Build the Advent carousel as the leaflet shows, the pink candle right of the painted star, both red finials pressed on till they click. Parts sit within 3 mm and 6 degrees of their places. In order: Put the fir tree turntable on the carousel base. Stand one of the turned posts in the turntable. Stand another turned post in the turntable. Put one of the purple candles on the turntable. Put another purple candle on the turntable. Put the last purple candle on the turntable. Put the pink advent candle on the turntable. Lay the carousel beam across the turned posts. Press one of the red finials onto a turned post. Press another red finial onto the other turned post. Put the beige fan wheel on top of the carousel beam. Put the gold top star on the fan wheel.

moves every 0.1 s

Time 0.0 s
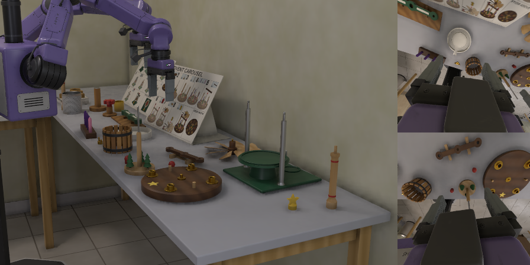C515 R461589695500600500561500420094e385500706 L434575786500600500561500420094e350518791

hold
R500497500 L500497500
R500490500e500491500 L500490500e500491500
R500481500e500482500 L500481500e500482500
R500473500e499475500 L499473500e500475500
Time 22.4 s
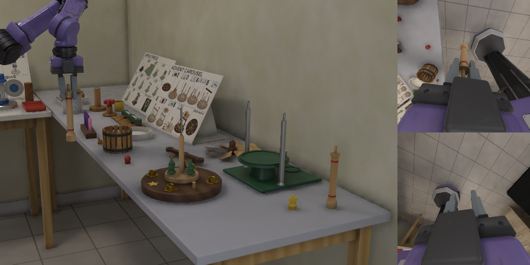C515 R355573502500600500452500412034e313502572 L393584661500600500407500463024e381509741

B553500501
B559500501
B564500501
B567500501
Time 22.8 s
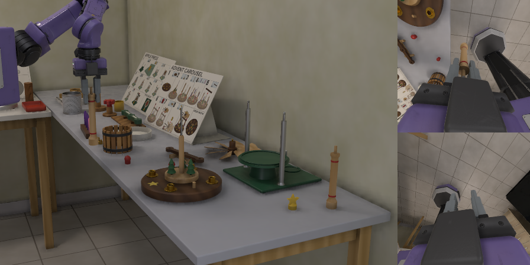C515 R373573492500600500452500412034e334502561 L411584651500600500407500463024e402509730

B570500501
B573500501
B574500502
B574500502
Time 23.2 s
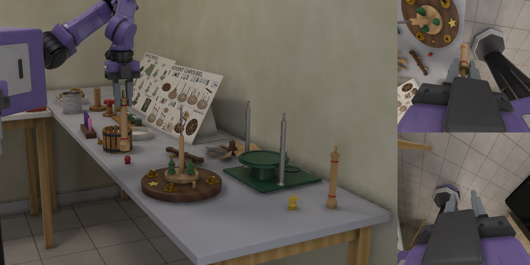C515 R400573478500600500452500412034e361502547 L438584637500600500407500463024e428509716

B573500501
B572500501
B570500501
B567500501
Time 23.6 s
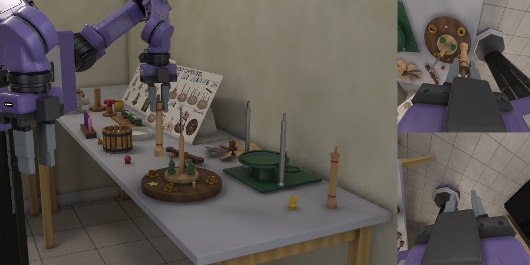C515 R431573462500600500452500412034e388502533 L468584622500600500407500462024e455509702

B563500501
B558500501
B553500501
B547500501
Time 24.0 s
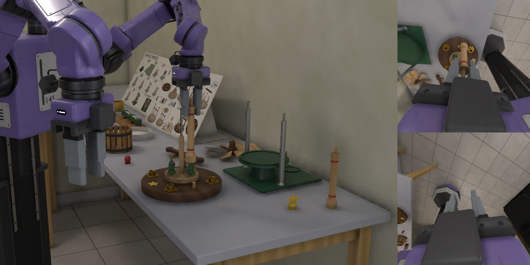C515 R454574451500600500453500412034e411502521 L491584610500600500408500462024e477509691

B540500501
B533500500
B525500500
B517500500
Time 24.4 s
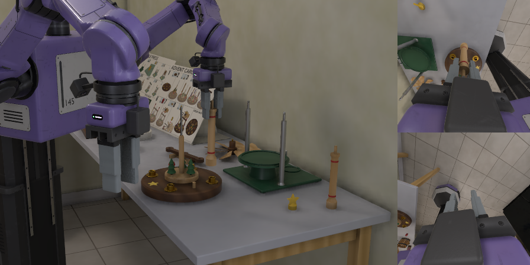C515 R467574444500600500453500412034e424502515 L504584604500600500408500462024e490509684

B509500500
B503500502
B500500509
B500500520
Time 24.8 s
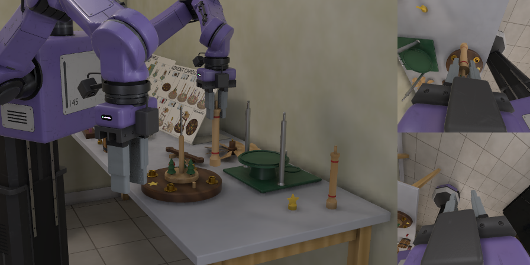C515 R470573444500600500454500411034e427502514 L505584604500600500408500461024e491509684

R501500501 L500500501 B500500531
R503500502 B500500541
L501500502 B500500550
R501499502 B500500558
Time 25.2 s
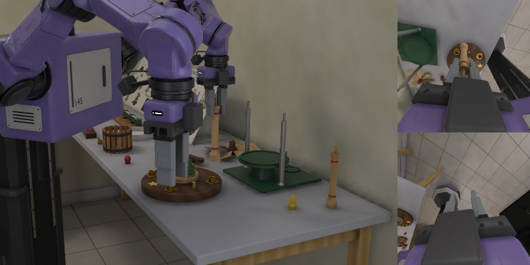C515 R489574454500600500464500407034e437502518 L505584616500600500413500451024e482509695

B500500565
L499500501500499500500 B500500571
L500500501 B500500576
R501500501 B500500580
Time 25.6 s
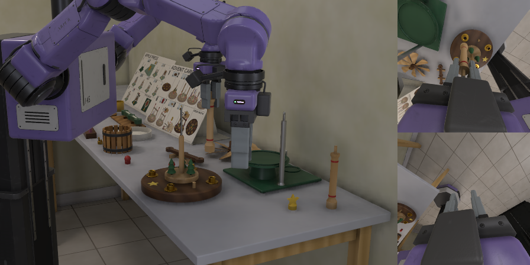C515 R518573476500600500483500401034e455502529 L501584639500600500425500434024e462509711

B500500583
B500500583
B500500583
B500500581
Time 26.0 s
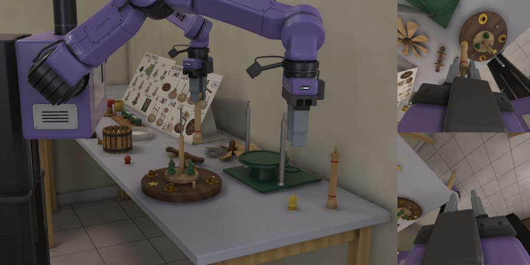C515 R546573511500600500508500400034e472503546 L491584664500600500443500418024e436509725

B500500577
B500500572
B500500566
B500500560
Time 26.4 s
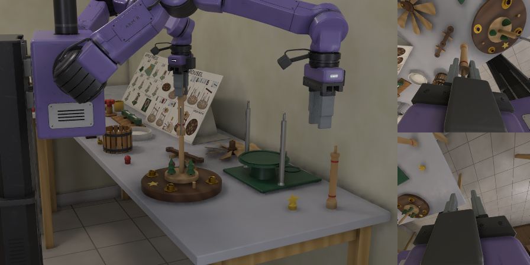C515 R564573546500600500529500404034e484503565 L477584684500600500462500407024e410510731

R499500498 B500500551
B500500542
B500500532
R500500498 B500500522
